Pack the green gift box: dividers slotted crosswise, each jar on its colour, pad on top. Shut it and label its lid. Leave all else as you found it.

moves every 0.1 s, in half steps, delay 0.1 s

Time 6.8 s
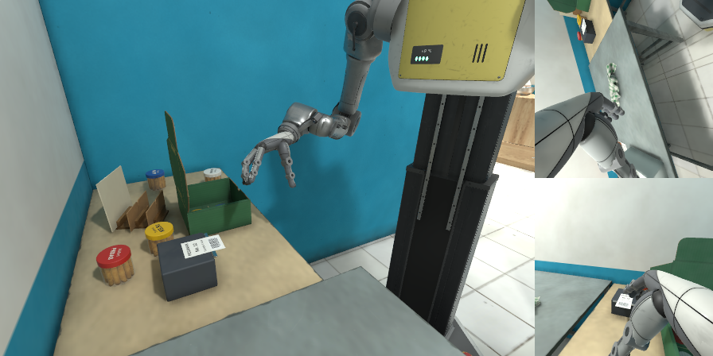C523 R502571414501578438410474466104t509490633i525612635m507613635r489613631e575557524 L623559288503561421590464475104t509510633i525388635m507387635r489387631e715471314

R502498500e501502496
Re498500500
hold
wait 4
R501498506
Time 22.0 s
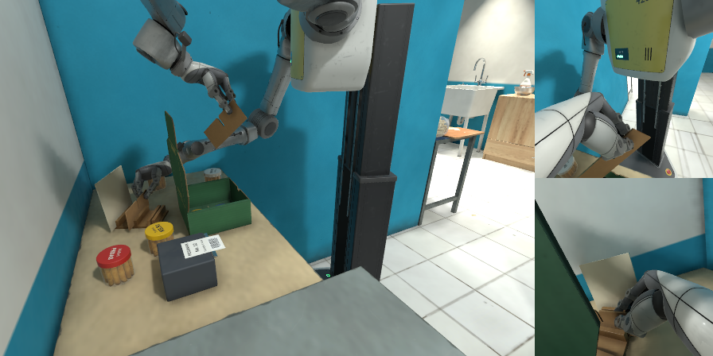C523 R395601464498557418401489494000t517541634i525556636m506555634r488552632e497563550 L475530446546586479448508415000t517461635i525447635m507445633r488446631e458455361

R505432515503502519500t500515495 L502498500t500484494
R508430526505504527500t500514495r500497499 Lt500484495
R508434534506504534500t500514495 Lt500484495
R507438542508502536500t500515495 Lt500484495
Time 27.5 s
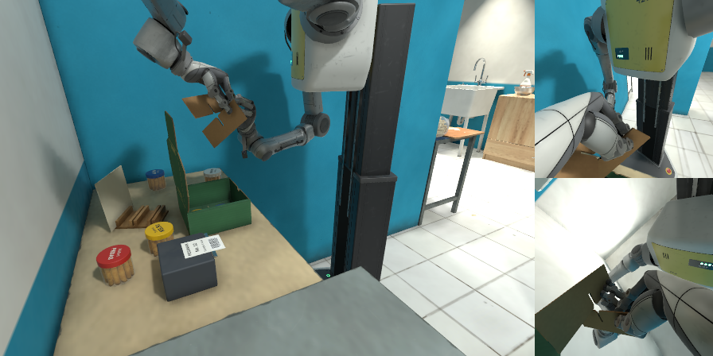C523 R469533464431455443572446456000t517540634i525555636m506555634r489552631e554566556 L475530446546586479448507415000t517460634i525446636m506446633r489447631e457455361

R513514494t498514495 Lt499484495
R515518495t498514495 Lt499484495
R517520493t498514495 Lt499484495
R520524491t498514495 Lt499484495
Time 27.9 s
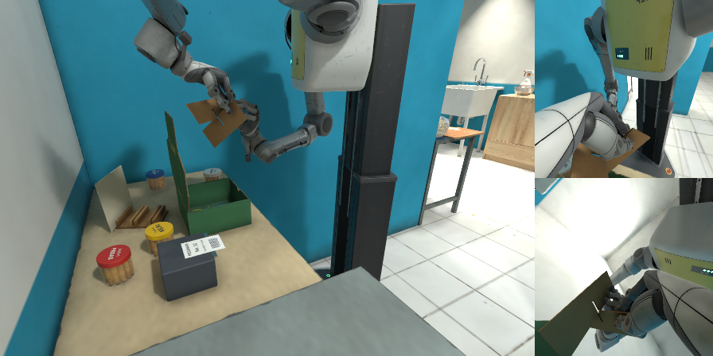C523 R472536463430455444571446455000t517540634i525555636m506555634r489552631e556566555 L475530446546586479448507415000t517460634i525446636m506445633r489446631e457455361

R520526491t498514495 Lt499484495
R520526491t498514495 Lt499484494r500501500
R520524491t498514495 Lt499484494
R520524491t497514495 Lt499484495
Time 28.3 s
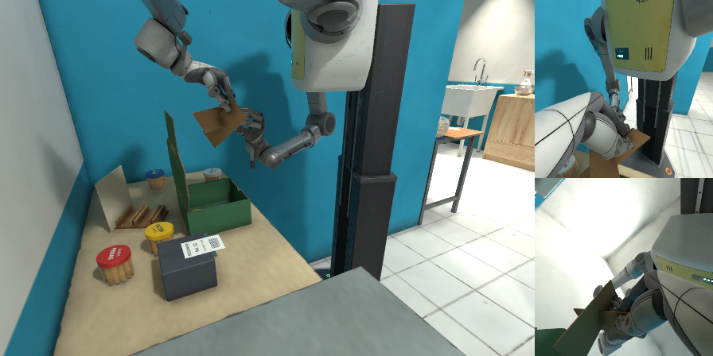C523 R476542461430455444571446455000t517540634i525555636m506555634r489552631e559565553 L475530446546586479448507415000t517460635i525446636m506445633r489446631e457455361

R518522491t497514495 Lt499484495r500503499
R513516496t497514496 Lt498484494
R506506499t497514495i497488495 Lt499484494i499503499
Rt497514495r501500500 Lt499483494i499502499r500505498
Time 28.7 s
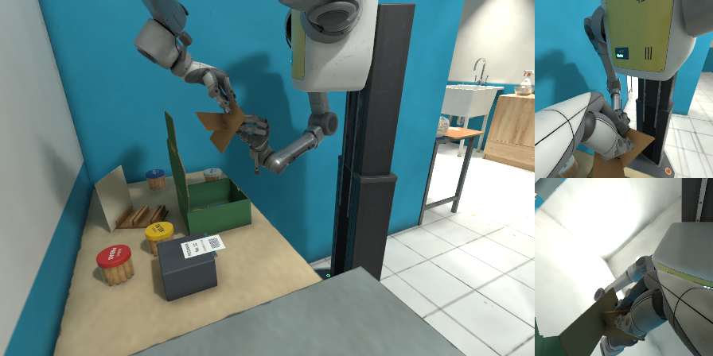C523 R479546459431455444571446455000t517540634i525557636m506554634r489549630e561565552 L475531445546586479447507415000t517461635i525447635m506445633r489444632e457455361

Rt497514495i497487495 Lt499483494
R502500502t497513495r500501500 Lt498483494
R497494506t497513496 Lt498483494r500506497
R492486509t497513496 Lt498483494
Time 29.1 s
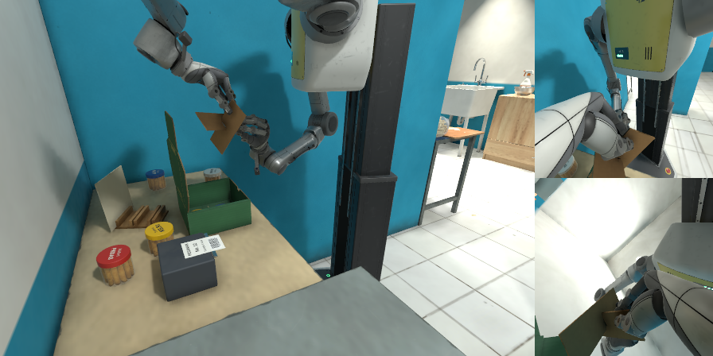C523 R479546459431455444571446455000t517541634i524557636m506555634r490550630e561565552 L475531446546586479447507415000t517461635i524446635m506445633r489444632e457455361

R490484510t498513496 Lt498483494i500503499
R492484511t498513496 Lt498483494r500503499
R495490507t498514496i498489496 Lt498483494
R499494504500500500500t498514495 Lt498483494
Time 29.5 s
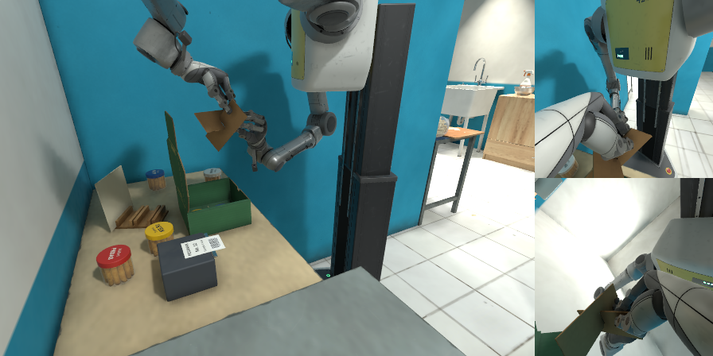C523 R477544460431455444571446455000t517540634i524556636m506555634r489551631e560565553 L475530446546586479447507415000t517461635i525446636m506446633r489447631e457455361

Rt497514495r500498499 Lt498484494
Rt497514495 Lt498484494
R502498502t497514495 Lt498484494
R497494504t497514495 Lt498484494
R493488505t497514495 Lt498484494
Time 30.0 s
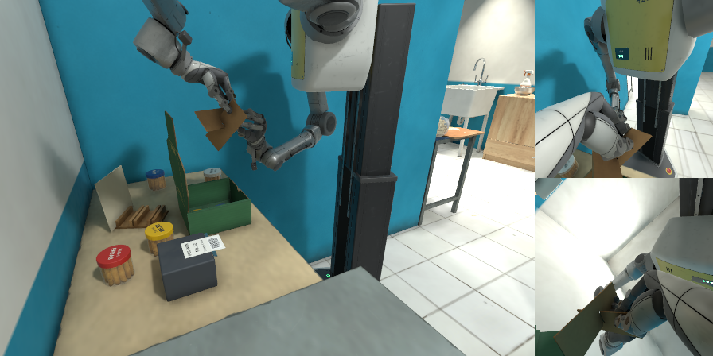C523 R476543461431456443571446455000t517540635i524556636m506555634r489552631e559565554 L475530446546586479448507415000t517460634i525446636m506445633r489446631e457455361

R493484507t497514495 Lt498484494
R495486507t497514495i499490496 Lt498484494
R497492504t497514495 Lt498484494
Rt497514495 Lt498484494
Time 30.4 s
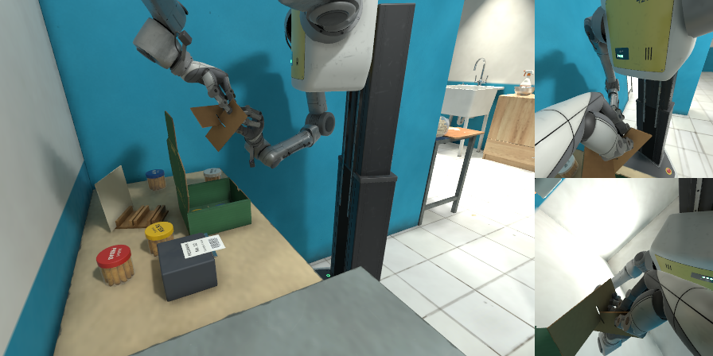C523 R474540462431456443571446455000t517540635i525555636m506555634r489552631e558565555 L475530446546586479448507415000t517460634i525446636m506445633r489446631e457455361

Rt497514495 Lt498484494
Rt497514495r500497498 Lt498484494
Rt497514495i497492497m499500500 Lt498484494
R506498499497500491500t497514495 Lt498484494
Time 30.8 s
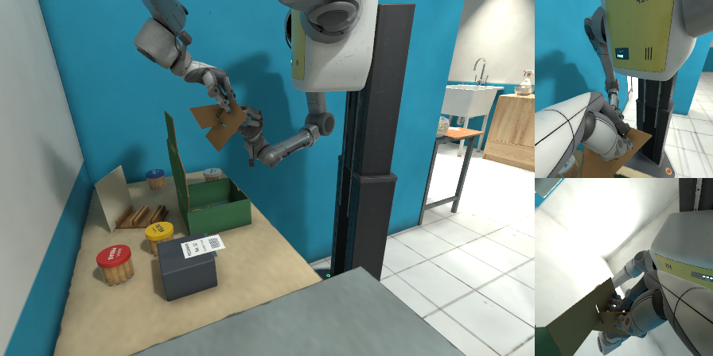C523 R474540462431455443571446455000t517540635i526555636m506555634r489552631e558565555 L475530446546586479448507415000t517460634i525446636m506445633r489446631e457455361

R509498497497498483500t497514495 Lt498484494
R511498498498498479500t497514495i498490496m501500500r500498499 Lt498484494
R508500499497498481500t497513496 Lt498484494
R506498499t497513495 Lt497484494
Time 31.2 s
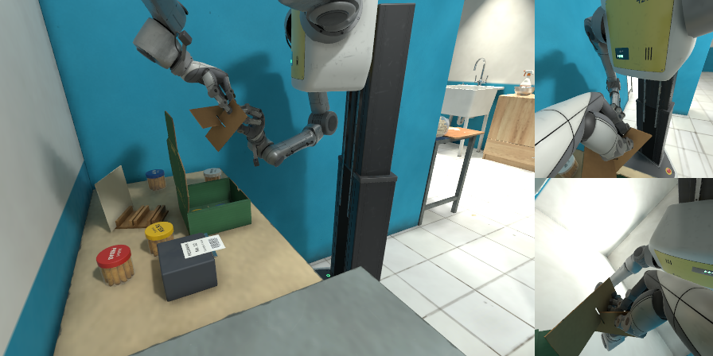C523 R475540461428461443567440456000t517540634i525556636m506555634r489552630e562564554 L475530446546586479448507415000t517460634i525446636m506445633r489446631e457455361

R504498501498500498500t497514496 Lt497484494
Rt497514495i498492496m500499499 Lt497484494
R502500500500500500500t497514496i498492497 Lt497484494
Rt497514495 Lt497484494
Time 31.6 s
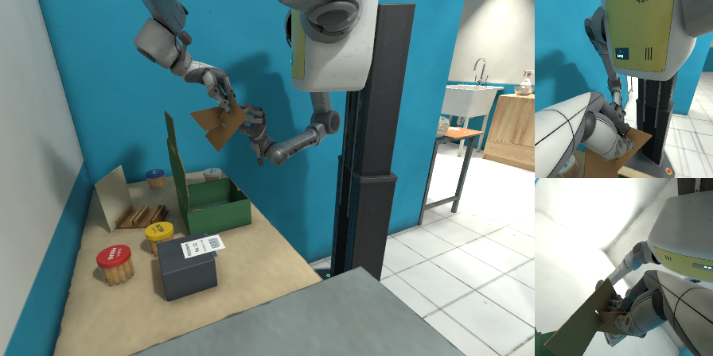C523 R475540461425465444563435458000t517540635i525555636m507555634r489552630e564564553 L475530446546586479448507415000t517460634i525446636m506445633r489446631e457455361

R504502499502498500500t497513496i498491497 Lt497484494r500503498
R507504497502496500500t497513495 Lt497484494
R507506497t497513495 Lt497484494
R509506497t497513495 Lt497484494r500501499
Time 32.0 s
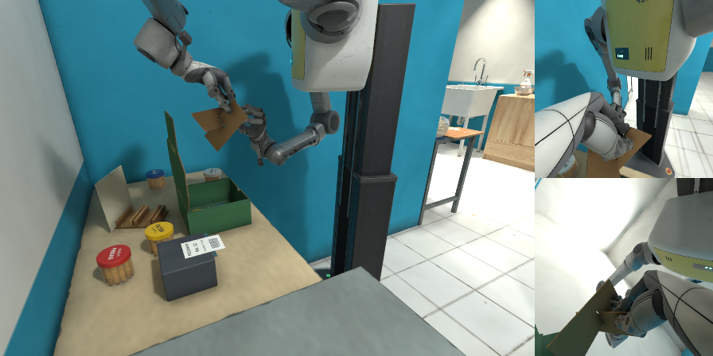C523 R476541461426465442563435458000t517540635i525556636m507555634r489552630e563564554 L475530446546586479448507415000t517460634i525445636m506446633r489447631e457455361

R509506497t497514495 Lt497484494
R509506497t497514496 Lt497484494
R509506497t497514496 Lt497484494
R509506497t497514495 Lt497484494
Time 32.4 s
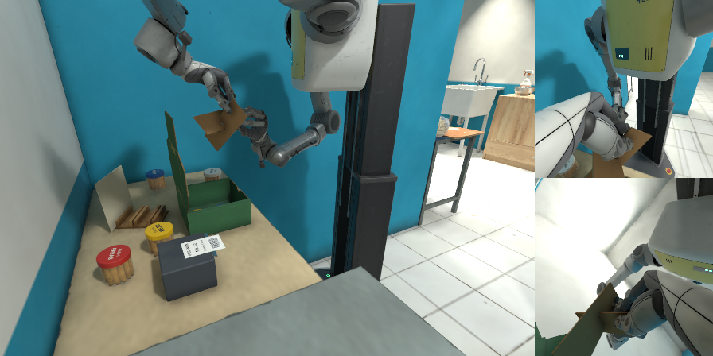C523 R477543460426465442564435458000t517540634i525555636m507555633r489552630e564564554 L475530446546586479448507415000t517460634i525445636m506445633r489446631e457455361

R506504499t497514495 Lt497484494
Rt497514495 Lt497484494
Rt497514495 Lt497484494r500501500
Rt497514495 Lt497484494
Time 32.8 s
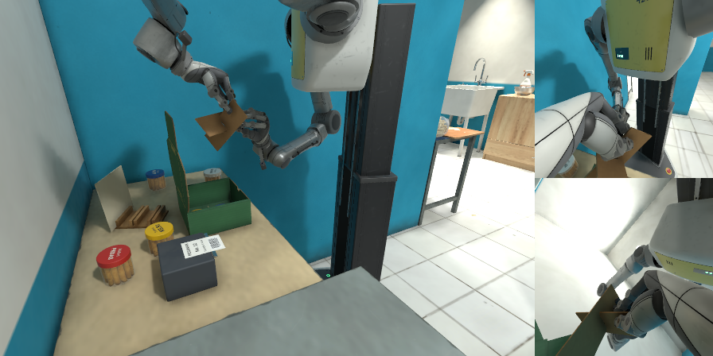C523 R478544459426465442563435458000t517540634i525555636m507555633r489552630e564564553 L475530446546586479448507415000t517460634i525445636m506445633r489446630e457455361

R502500500t497514495 Lt497484494
R507506497t497514495 Lt497485495r500502499
R511510496t497513495 Lt497485495
R513512496502498500500t497513495m500499500 Lt497484495
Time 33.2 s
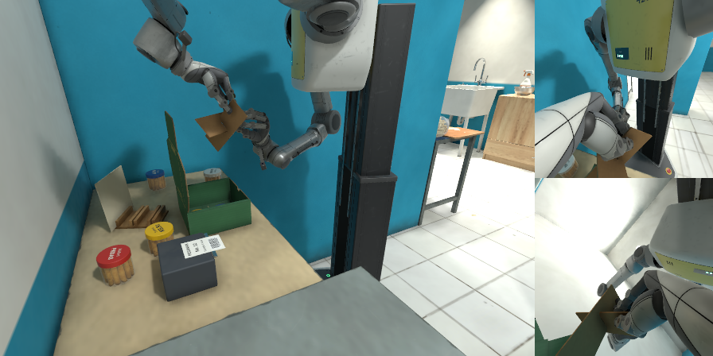C523 R479544459426465442563435458000t517540634i525555636m507555633r489552630e565564553 L475530446546586479448507415000t517460634i525445636m506445633r489446631e457455361

R513512496t497514495 Lt497484494
R509508497t497514495 Lt497484494
Rt497514496 Lt497484494
Rt497514496 Lt497485494
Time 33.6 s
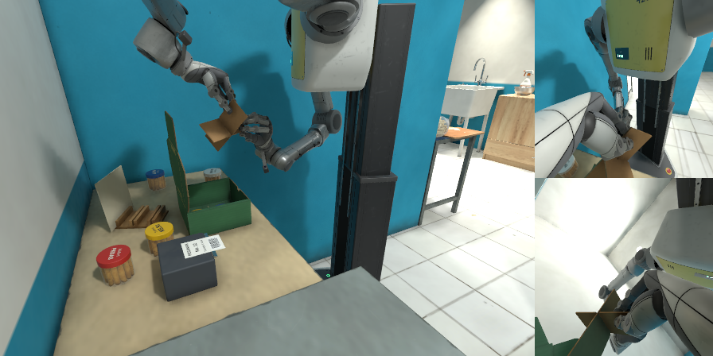C523 R481547458427466441564436458000t517540634i525555636m507555634r489552630e565564553 L475530446546586479448507415000t517460634i525445636m506445633r489446631e457455361

Rt497514496 Lt496485494i499505498
Rt497510497i498493498 Lt496485495
Rt499503499i499498499r500499500 Lt496484495
Rt500499500i500500499m500501500r500501500 Lt496484495i499503499
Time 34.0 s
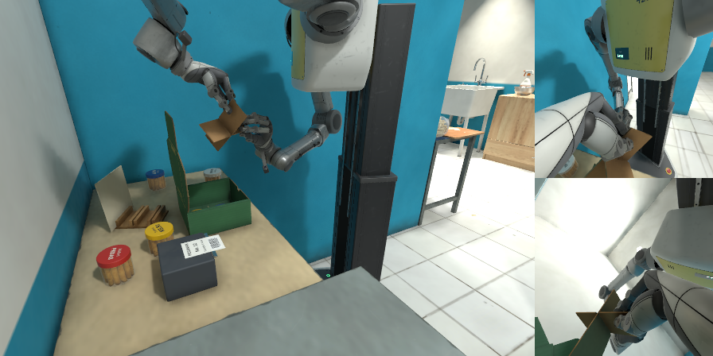C523 R481547458427466441564436458000t517540635i525555636m507555634r489552630e565564553 L475530446546586479448507415000t517461634i525446635m506446633r489446631e457455361

Ri501502500 Lt497484494
Rt500501499i501506501m500502500r500501500 Lt497484494
Rt500501499i501508502m500502500r500502500 Lt496484494
Rt500499499i500507500m500503500r500503500 Lt496484494
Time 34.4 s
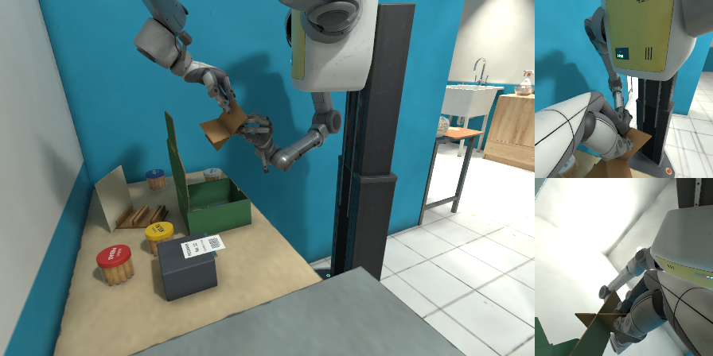C523 R481547458427466441564436458002t516537635i525555636m507556634r489554631e565564553 L475530446546586479448507415000t517460634i525446636m506445633r489446631e457455361

Rt499495500i501510500m500507501r500509500 Lt496484494
Rt499492500i500513498m500511501r500509500 Lt496484494
Rt499494500i500510499r500510500 Lt496484494
Rt500498500m500506501r500508501 Lt496484494
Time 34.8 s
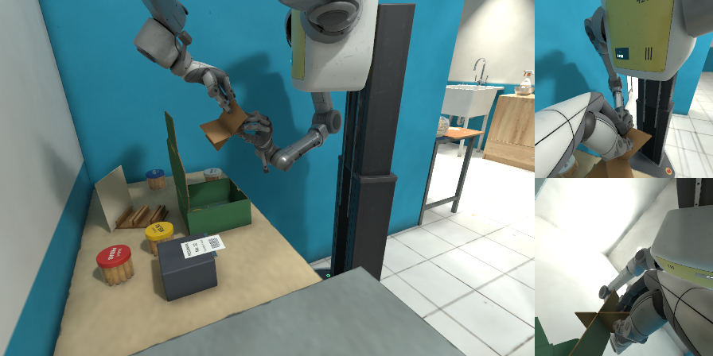C523 R481547458427466441564436458019t515531634i525567635m507566635r489563631e565564553 L475530446546586479448507415000t517460634i525446636m506445633r489446631e457455361

Rt500501500r500506501 Lt496484494
R503500505 Lt496484494
R513498519 Lt496484494i499504498
R522498538 Lt496484494
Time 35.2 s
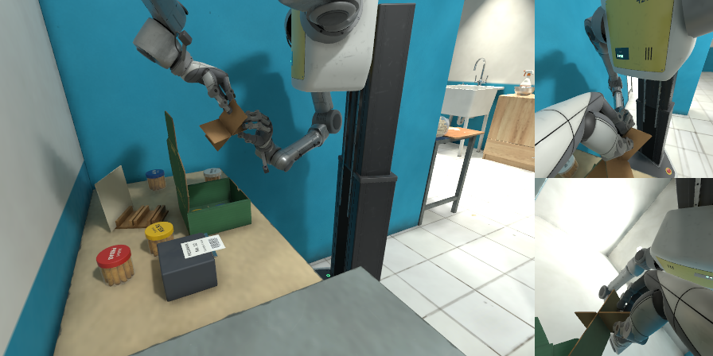C523 R481547459427466441564436458022t515531634i525570635m507569635r489570631e565564553 L475530446546586479448507415000t517460634i525446636m506445633r489446631e457455361

R525496563500502500500 Lt496484494
R520494581499502496500 Lt496484495
R493488584499506484500 Lt496484495
R465482581499510473500 Lt496484494
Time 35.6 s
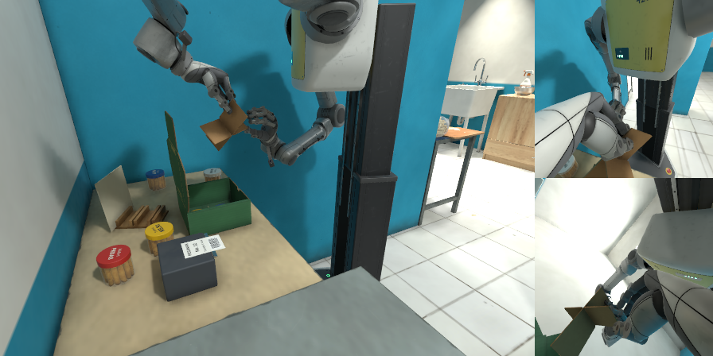C523 R485546471426467441562435457022t515531634i525570635m507570635r489570631e572559562 L475530446546586479448507415000t517460634i525446635m506445633r489446631e457455361

R450482575497514469500 Lt496483494
R445482572496514467500 L502502500500498500500t496484494
R445482572496514465500 L501518508499492506500t496484494
R450486575498514465500 L499536518500484514500t496484494r500501500
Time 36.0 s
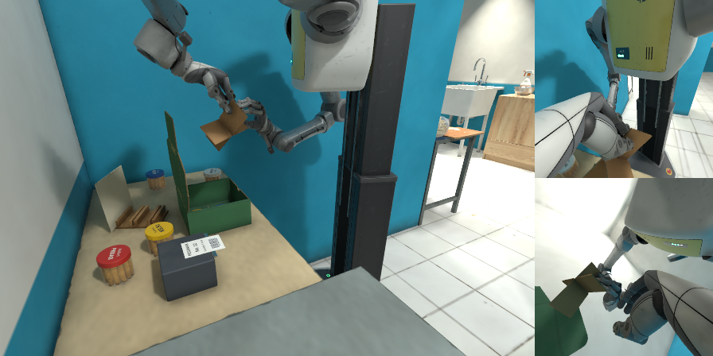C523 R473543490415487449540421454022t515531634i525570635m507570635r489570631e577554569 L475531446546586480449507414000t517460634i525446635m506445633r489446631e457455361

R461492581498514467500 L497548530500478520500t496484494
R480502582498516467500 L493554537502474525500t496484494e494498509
R514518570498516465500 L492556543503474527500t496484494r500502499e486490524
R547530555498516467500 L490552547503474527500t496484494i499503499
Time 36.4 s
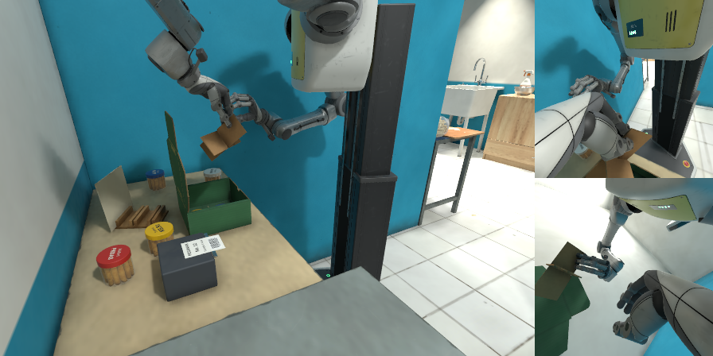C523 R466544507410510457514413452022t515531634i525570635m507570635r489570631e583548575 L473543453535592486464500407000t517460634i525446635m506445633r489445631e457456362

R562536537497514469500 L490546545502474525500t496484494
R561540523497512471500 L493540541502476523500t496484494e480500531
R548544519499512471500 L492538543504478523500t496484494e491562503
R529556521499512469500 L492544547504478523500t496484494e500624478
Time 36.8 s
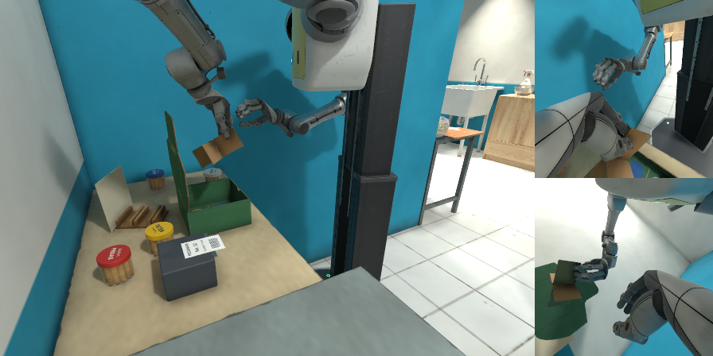C523 R479553515411530466488412453022t515531634i525570635m507570635r489570631e600534573 L470553463521597491481495402000t517460634i525446636m506445633r489446631e452454370

R500556524497512469500 L487548549504474525500t496484494e508652477
R461548528498514467500 L485550548505472527500t496484494e516656491
R430536528500514467500 L487552540505470527500t496484494e527652495
R418526528500512467500 L490554521503470527500t496484494e543644489
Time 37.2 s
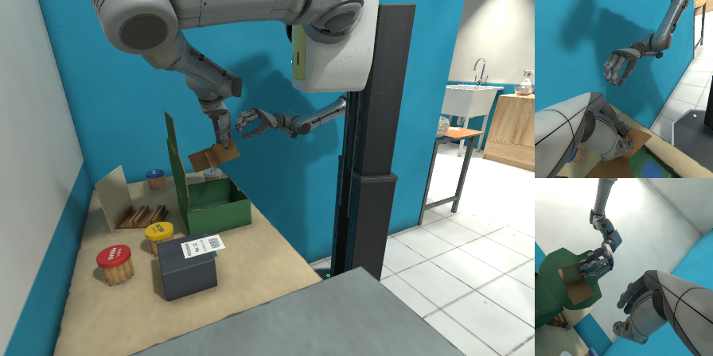C523 R477564520417548472466417456022t515531634i525570635m507570635r489570631e604533569 L467563472507600495498495400000t517460634i525446636m506445633r489446631e452482368

R414520526498514465500 L495548491503472527500t496484494
R411514523498514465500 L506532454503472527500t496484494
R411510521500514467500 L514518431501472527500t496484494
R409508521500514467500 L517514426501474527500t496484494
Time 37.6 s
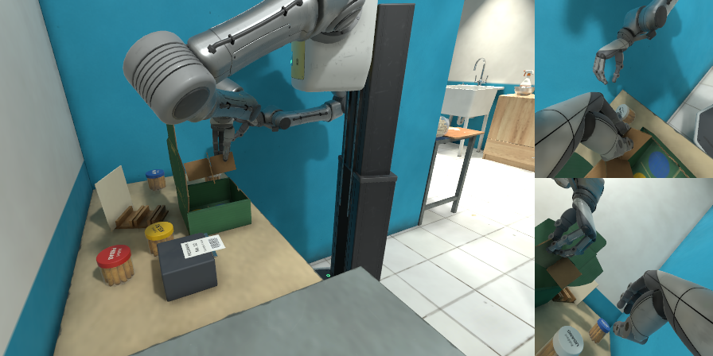C523 R455571527432570479440430463022t515531634i525570635m507570635r489570631e590545570 L465573469487599496523499403000t517460634i525446636m506445633r489446631e464507362

R411506519500514467500 L514520442500478520500t496484494
R413506521499514469500 L509532469500486512500t496484494
R424506519499512473500 L502532488499494506500t496484494e527524495
R441502514500508480500 L502516498t496484494e506508499
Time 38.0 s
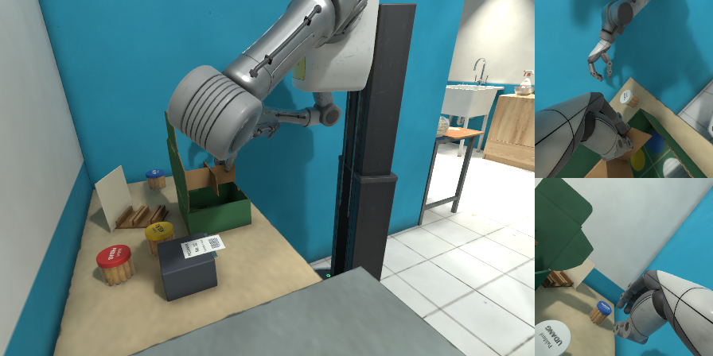C523 R437574531448584484421446470022t515531634i525570635m507570635r489570631e568557571 L467578459476597494535503406000t517460634i525446636m506445633r489446631e481518352

R464498508500506488500 L502504500500500502500t496484494i499504498
R487498504501502494500 Lt495484494
Lt495484494
Lt495484495
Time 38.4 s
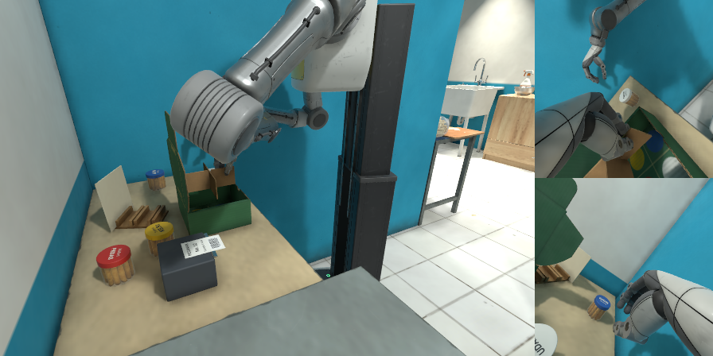C523 R430575533456588485416453473022t515531634i525570635m507570635r489570631e555560573 L467580459475597494535504407000t517460634i525446636m506445633r489446631e482520351

Lt495484495
Lt496484494
Lt496484494
R500498500 L500500500t496484494
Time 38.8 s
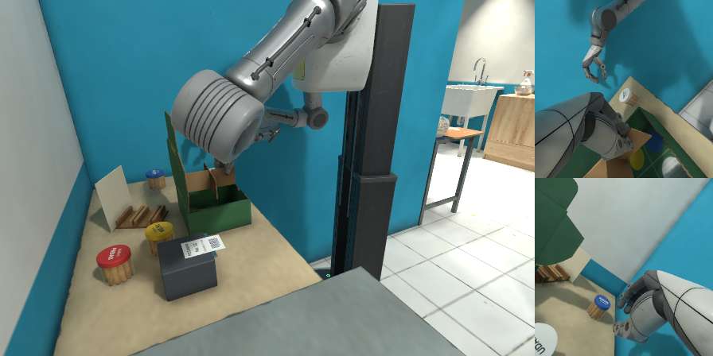C523 R430575533456588485416453473022t515531634i525570635m507570635r489570631e555560573 L467580459475597494535504407000t517460634i525446635m506445633r489446631e482520351

Lt496484494
Lt496484494
Lt496484494
R502500498 Lt496484494
Lt496484494
L500510500496496497500t496484494
R502498500 L500524502491494494500t496484494
